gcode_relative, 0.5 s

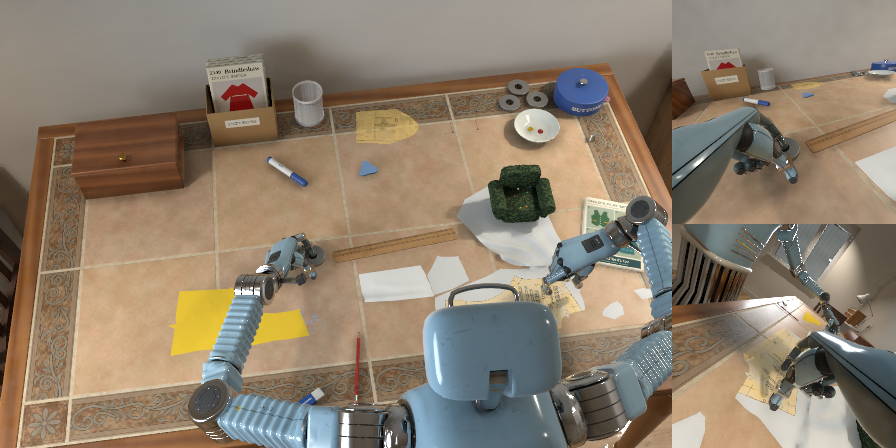R 469 -324 41, -9 1 -100, -12 99 2, 27, tips 17 53 128, 16 124 127, 7 69 82, -9 63 71, -21 61 62. L 627 243 22, -8 -54 -84, -100 8 4, 20, tips 17 -58 128, 17 -120 127, 7 -69 82, -9 -63 72, -20 -61 63. Camera -344 242 1575, 57 -4 -82, -12 -99 -4

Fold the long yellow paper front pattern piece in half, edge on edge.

T1 G91 G1 X0.0 Y0.0 Z0.0 A0.0 B0.0 C0.0 S27.0
T2 G91 G1 X-0.7 Y0.3 Z-3.1 A0.0 B0.0 C0.0 S20.2
